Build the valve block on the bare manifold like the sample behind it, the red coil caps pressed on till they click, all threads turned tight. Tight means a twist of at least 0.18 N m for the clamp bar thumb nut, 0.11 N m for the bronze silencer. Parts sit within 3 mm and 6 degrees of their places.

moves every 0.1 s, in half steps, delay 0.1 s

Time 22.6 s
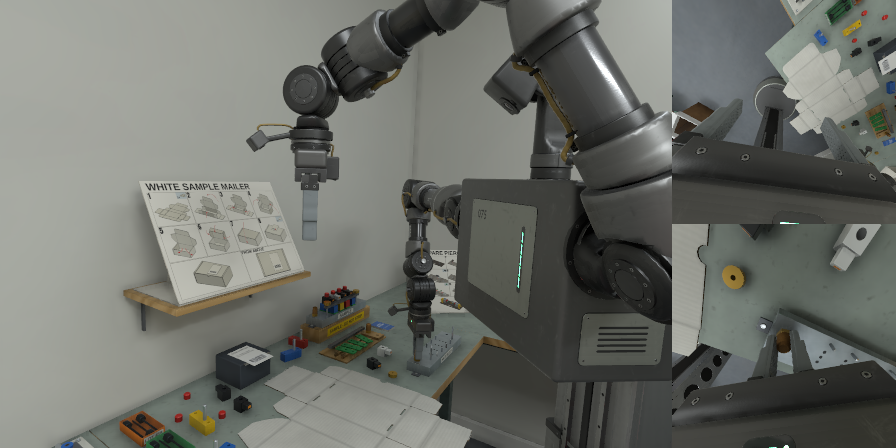C507 R565641547500600500515500599018e566514576 L487524407500600500492500600110e542439365

R500500500500616500500
R500500500500614500500
R500500500503614499500
R500500500503614499500
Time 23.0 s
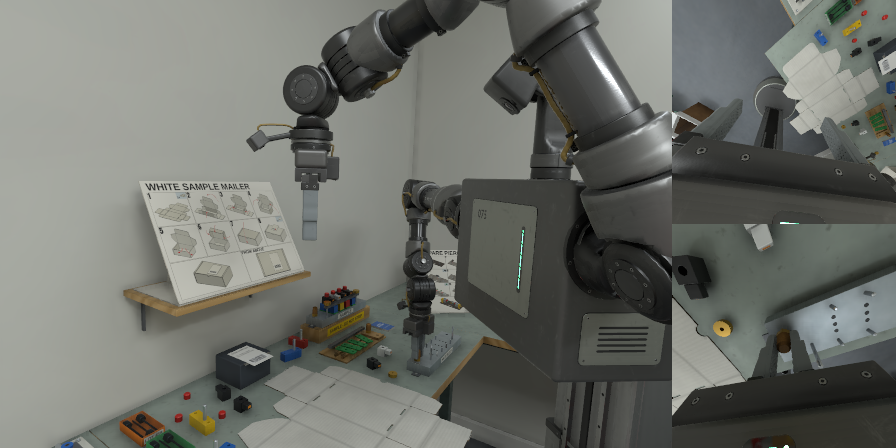C507 R565641547500600500583500556018e566514576 L487524407500600500492500600110e542439365

R500500500500614500500
R500500500500614500500
R500500500501614498500
R500500500500614500500
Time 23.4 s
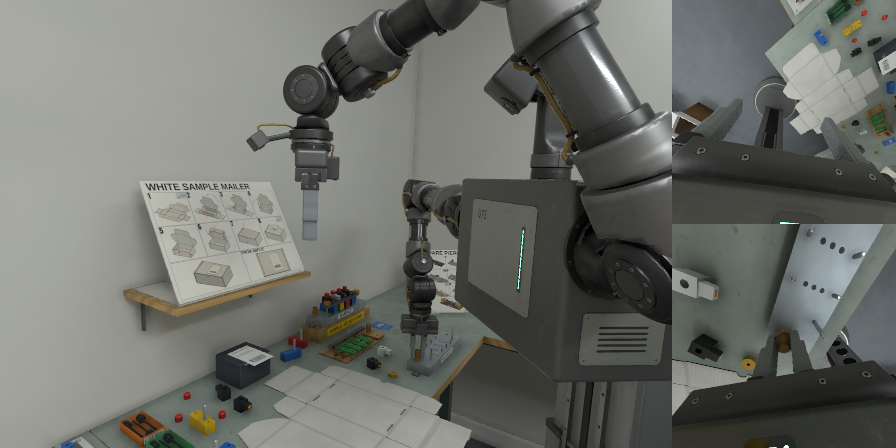C507 R565641547500600500597500476018e566514576 L487524407500600500492500600110e542439365

R500500500500614500500
R498500499501614498500
R498500499501616498500
R498500499500614500500
